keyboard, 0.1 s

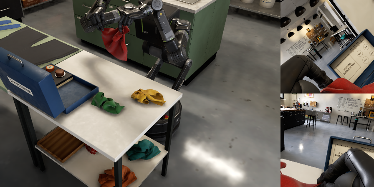R -199 701 1500, 26 79 -56, -59 -33 -74, 0, tips 17 43 124, 25 48 125, 6 44 124, -10 43 56, -22 42 51. L -80 650 1398, -47 84 -26, 74 54 41, 0, tips 14 -35 125, 24 -49 125, 7 -51 126, -10 -43 56, -22 -42 51. Base. Camera 1044, 2 61 79, 100 -3 0

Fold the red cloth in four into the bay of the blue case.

R> a3 r6 i1 q1 j3 L> d1 f1 l1
